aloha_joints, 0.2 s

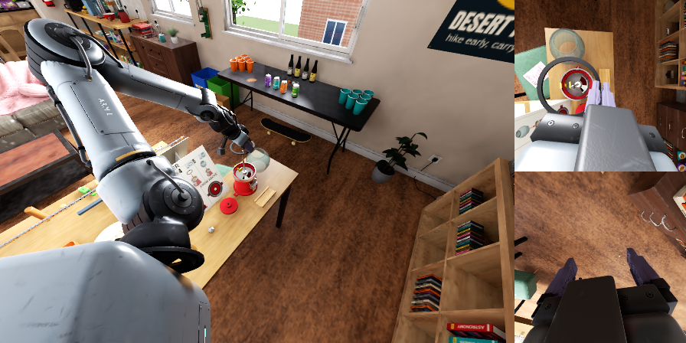R joints 31 -1 -2 69 2 -100 0, 601 -233 128, 0 0 -100, 0 -100 0, 94. L joints 44 136 -81 123 -22 5 120, 242 648 334, 48 16 -86, 49 -87 11, 6. Torso joints 539. Base. Head 80 50. Camera 173 76 867, 11 63 -77, 98 -18 0
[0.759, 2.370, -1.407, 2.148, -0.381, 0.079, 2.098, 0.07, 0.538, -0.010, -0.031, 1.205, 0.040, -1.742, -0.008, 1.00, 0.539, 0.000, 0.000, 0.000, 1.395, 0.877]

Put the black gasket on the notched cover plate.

[0.774, 2.327, -1.477, 2.135, -0.333, 0.039, 2.068, 0.00, 0.538, -0.010, -0.031, 1.205, 0.040, -1.742, -0.008, 1.00, 0.538, 0.000, 0.000, 0.000, 1.394, 0.877]
